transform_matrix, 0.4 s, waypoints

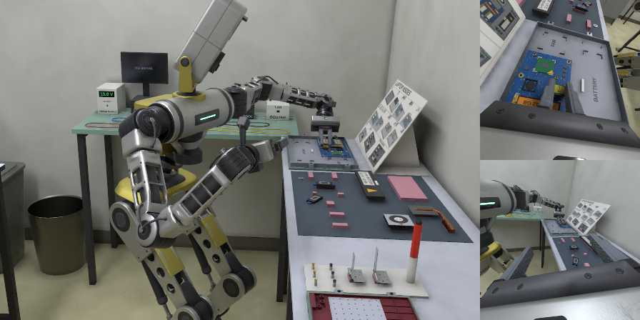R 367 -81 1008, -22 97 -8, 90 23 36, 110. L 240 583 836, 42 -68 -60, -85 -52 0, 20. Base. Camera 1055 -1197 1415, -54 78 -32, 82 57 2
right matrix: -0.370 0.903 -0.219 0.367 -0.004 0.234 0.972 -0.081 0.929 0.360 -0.083 1.008; gripper: 0.110
left matrix: 0.316 -0.852 0.417 0.240 -0.508 -0.523 -0.685 0.583 0.802 0.004 -0.598 0.836; gripper: 0.020
base: 0.000 0.000 0.000

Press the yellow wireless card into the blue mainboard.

right matrix: -0.370 0.903 -0.219 0.367 -0.004 0.234 0.972 -0.080 0.929 0.361 -0.083 1.009
left matrix: 0.307 -0.857 0.414 0.238 -0.515 -0.515 -0.685 0.582 0.801 -0.003 -0.599 0.832; gripper: 0.016
